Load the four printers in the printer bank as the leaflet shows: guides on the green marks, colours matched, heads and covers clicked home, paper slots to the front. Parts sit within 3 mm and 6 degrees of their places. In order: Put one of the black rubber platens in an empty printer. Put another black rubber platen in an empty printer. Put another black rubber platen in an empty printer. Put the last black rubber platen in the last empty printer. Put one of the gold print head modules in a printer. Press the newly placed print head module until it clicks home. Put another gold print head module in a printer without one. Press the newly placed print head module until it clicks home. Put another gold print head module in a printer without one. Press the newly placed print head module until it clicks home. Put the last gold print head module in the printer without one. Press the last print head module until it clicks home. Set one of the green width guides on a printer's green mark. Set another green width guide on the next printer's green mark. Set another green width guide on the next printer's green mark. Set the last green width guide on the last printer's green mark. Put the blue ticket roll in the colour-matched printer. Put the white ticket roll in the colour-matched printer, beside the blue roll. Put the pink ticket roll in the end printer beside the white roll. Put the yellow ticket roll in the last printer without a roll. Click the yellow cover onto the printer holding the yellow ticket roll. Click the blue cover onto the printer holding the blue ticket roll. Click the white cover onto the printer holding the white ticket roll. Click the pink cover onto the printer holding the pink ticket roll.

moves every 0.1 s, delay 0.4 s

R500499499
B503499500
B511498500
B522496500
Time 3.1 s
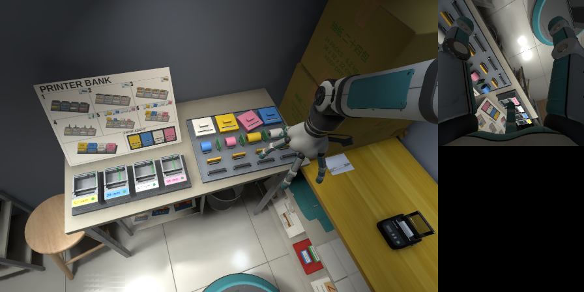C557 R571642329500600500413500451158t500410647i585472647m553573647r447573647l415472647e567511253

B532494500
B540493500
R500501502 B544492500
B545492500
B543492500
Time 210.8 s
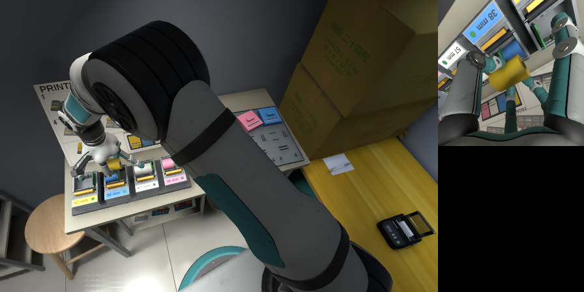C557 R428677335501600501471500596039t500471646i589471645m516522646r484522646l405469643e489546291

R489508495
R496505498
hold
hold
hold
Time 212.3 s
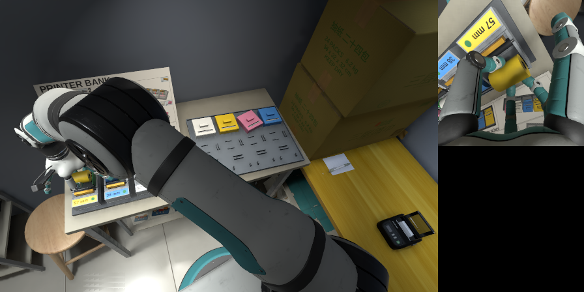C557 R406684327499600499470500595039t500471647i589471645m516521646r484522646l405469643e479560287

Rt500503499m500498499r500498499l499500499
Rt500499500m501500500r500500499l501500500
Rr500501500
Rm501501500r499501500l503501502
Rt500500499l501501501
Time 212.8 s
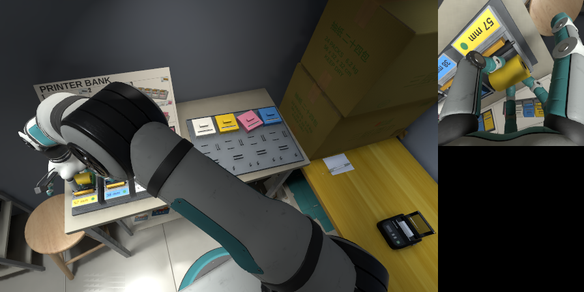C557 R406687327499600500470500595039t500471647i589471645m516522646r484522646l404469643e478562288

Rt500498500i504499498m502503500r498502500l499500500
Rt500498500i506498497m502503500l496499498
Ri513496492l489496492
Ri515496491r499501500l487495490
Ri514496490r499501500
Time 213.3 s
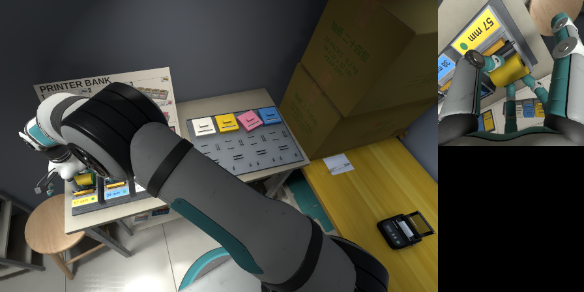C557 R406687327499600500470500595043t500469646i589471645m517523646r483523646l406470644e478562288

Ri511497492l493498495
Ri504498496l496499497
Rl496499496
Ri504499496l495498495
R502499500l496499496
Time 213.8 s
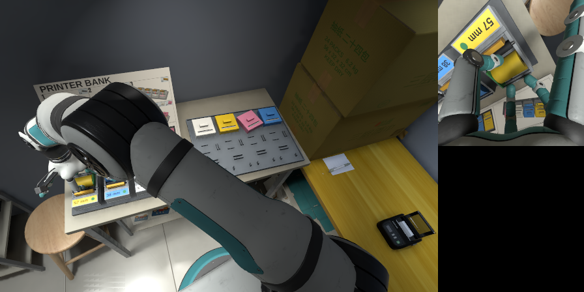C557 R406687327499600500470500595048t500467647i607465634m519526646r481526646l394465636e478562288

R503499500i506498494l498499498
Ri506498494l498499498
hold
Ri504499496
Rl496499496
R502494500
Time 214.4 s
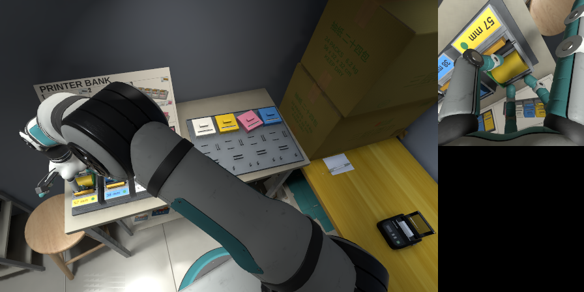C557 R407687327499600500470500595049t500467647i608465633m519526646r481526646l392465633e478562288

R502487500
R501479499
R501471499500500499500
R501470499l496499497
R501476500
R501485500
R501493500500500499500l497499497
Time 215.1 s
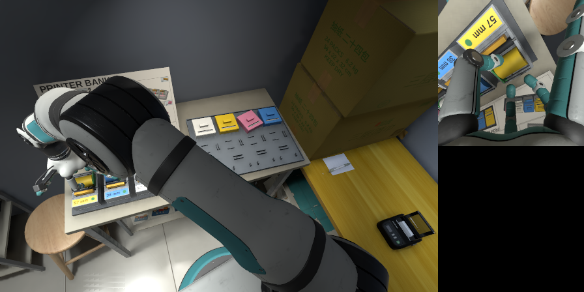C557 R407684328499600500470500595049t500467647i610465632m519526646r481526646l393465634e479559287

hold
hold
hold
Rt500497501i502499498m502503501r498503502l501500501
Rt500484505i496501503m510514505r490514505l507502506
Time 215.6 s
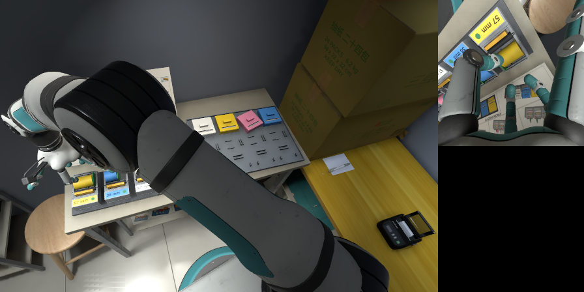C557 R407673327500600500470500595049t500467647i610465632m519526646r481526646l389464631e481553286

Rt500465505i486504510m522530505r478530505l517505513
Rt500456500i480507512m528539500r472539500l523508515
Rt500462495i483506508m524533495r476533495l520507511
Rt500476495
hold
Rt500496499
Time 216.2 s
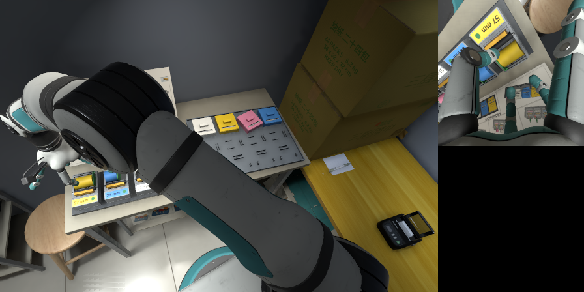C557 R407673327501600500470500595083t500450652i602467638m529540651r471539651l394465635e481553286

hold
R502497499t500509500i497501500m499498500r502498500l504501501
R502493499t500513500i494502500m496495500r504495500l507502501
R505490502i491503500m495493500r506493500l510503500
R513493507t500507499i491503500m494492500r506492500l510503500
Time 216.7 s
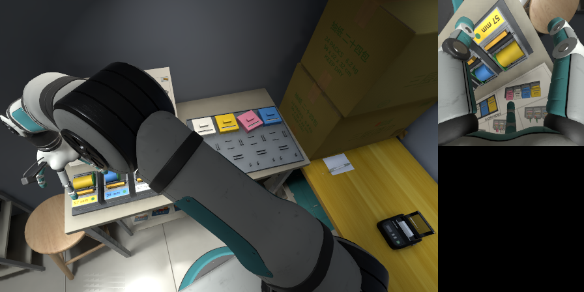C557 R407673327501600500470500595158t500410647i585473647m552572647r447572647l414472646e481553286

R522497511t500505500i490503500m494492500r506492500l510503500
R530499515t500504500i490503500m494491500r506491500l510503500
R535498518t500504500i489503500m494491500r506491500l510503500
R538499519t500505500i489503500m494491500r507491500l510503500
R539499519t500506500i489503500m493491500r507491500l510503500
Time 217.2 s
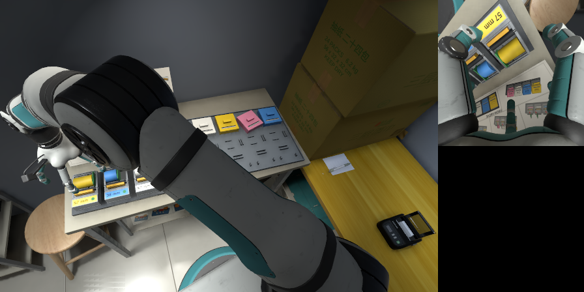C557 R409670329500600500470500595141t500424647i575476647m547565647r454564647l425476647e483551286

R539499520t500507500i489504500m493491500r507491500l511504500
R540498520t500508500i489504500m493491500r507491500l511504500
R540498520t500508500i489504500m493491500r507490500l511504500
R540499520t500508500i489504500m493491500r507490500l511503500
R539499520t500508500i489504500m493491500r507490500l511503500
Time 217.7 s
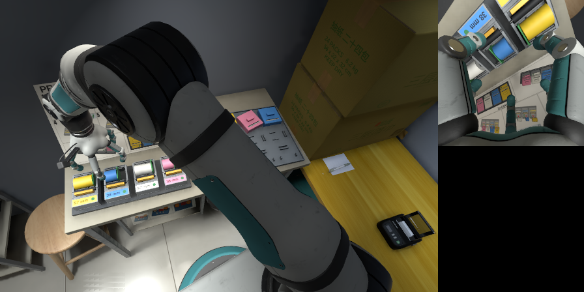C557 R424670338500600500470500595117t500431647i561480647m539553647r462552647l438480647e491544292

R539499520t500509500i489504500m493491500r507491500l511504500
R539499520t500510500i489503500m493490500r507491500l511504500
R539499520t500511500i489503500m493490500r507491500l511504500
R540499520t500511500i495501500m497495500r503495500l506502500
R539499520t500511500i495502500m497495500r503495500l506502500
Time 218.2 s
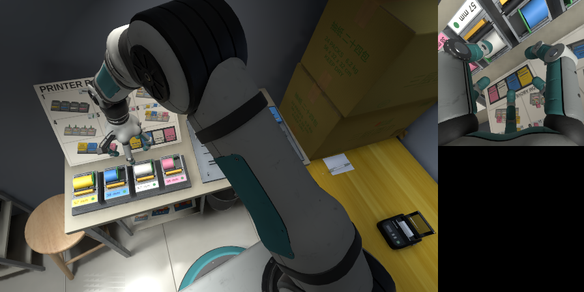C557 R445670350500600500470500595086t500443647i545486647m528539647r472538647l454485647e501539298

R539499520501501500500t500511500
R539499520t500506500
R539498521t500506500
R539499521
R539499521
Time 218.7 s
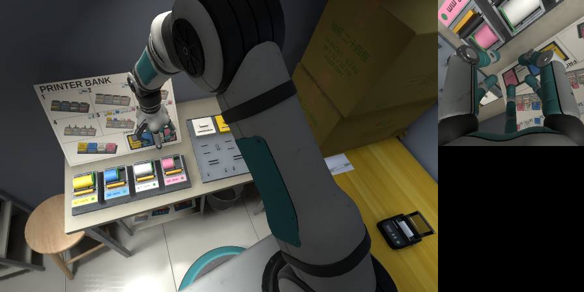C557 R467670363500600499470501595054t500461647i531490647m520527647r481526647l469490647e510536304

R539499521
R539499521
R539500521
R538501521
R538502521
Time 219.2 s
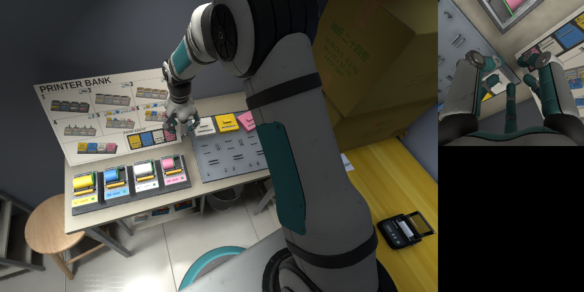C557 R487670375500600500471500596044t500470647i529491647m518525647r483524647l471491647e520536310

R538503521
R537504522
R536507522
R535510521
R532514519
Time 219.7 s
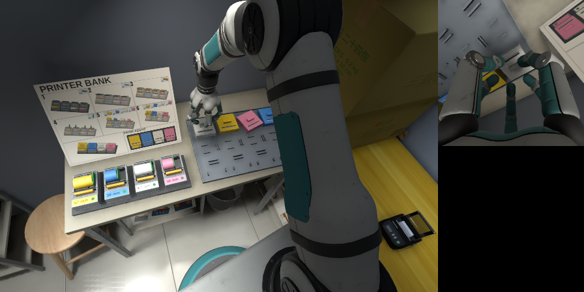C557 R505670386500600500471500596044t500470647i529491647m518525647r483524647l471491647e530539316

R526517516
R518519511
R511517506
R505513502
R502509500
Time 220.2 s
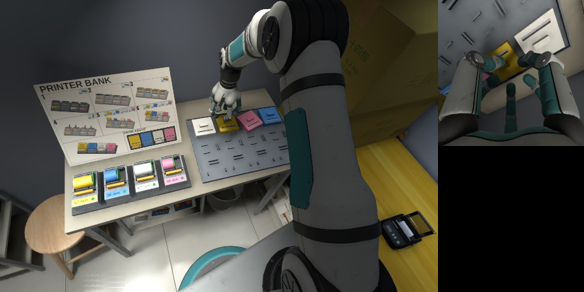C557 R524675399500600500471500596044t500470647i529491647m518525647r483524647l471491647e539547323

hold
R501500500500501500500
hold
R500499499
hold
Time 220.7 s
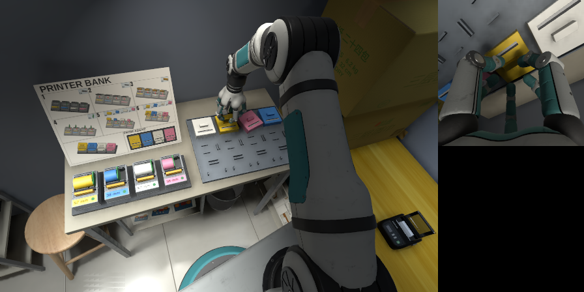C557 R531684404500600500471500596044t500470647i529491647m518525647r483524647l471491647e541555327

hold
R499499499
hold
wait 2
R499504498
R499509498501500500500
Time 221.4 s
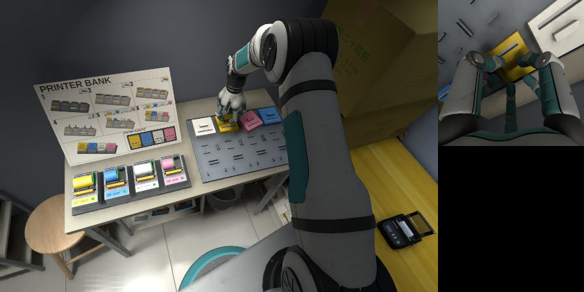C557 R531685404500600500471500596044t500470647i529491647m518525647r483524647l471491647e541555327

R500513498
R500514498
R500510499
R500506499
hold
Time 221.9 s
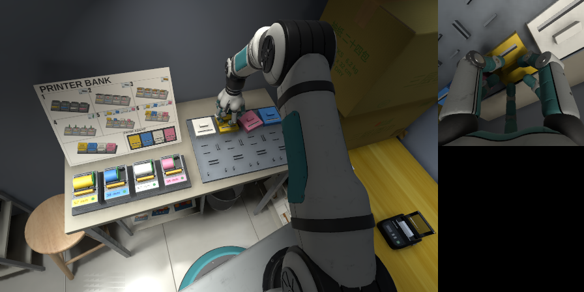C557 R531687404500600500472500596044t500470647i529491647m518524647r483524647l471491647e541556328

hold
Rt500503500i498500500m498498500r502498500l503501500
Rt500506500i495501500m496495500r503495500l506502500
R501500499t500506500r503495500
Rt500506500i495502500m496495500r504495500l506502500
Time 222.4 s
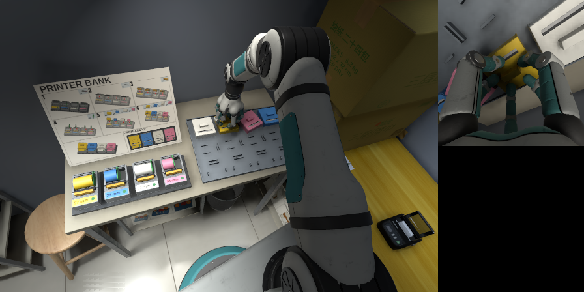C557 R531692404500600501471499596044t500470647i529491647m518524647r483524647l471491647e541560329

R500500499t500506499i495502499m496495499r504495499l501500499
Rt500506499i499500499m496495499r504495499l500500499
Rt500506500m496495500r503495500
Rm497496500r503496500
Rt500504500m497496500r502498500
Rt500505500m496495500r500500499
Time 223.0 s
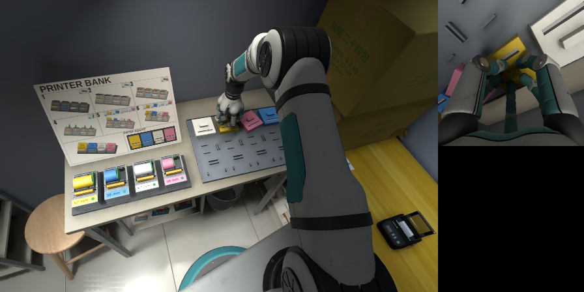C557 R531692404500600501472499596028t500479647i524492647m513518647r487518647l476492648e541560329

Rt500505500m499499499
Rt500503498i496502499m497495497r503495498l505502498
Rt500508494i488504494m491488491r509488493l514505493
Rt500513491i481506490m487481486r513481488l522507489
Rt500515490i479507488m486480484r513481486l523507487
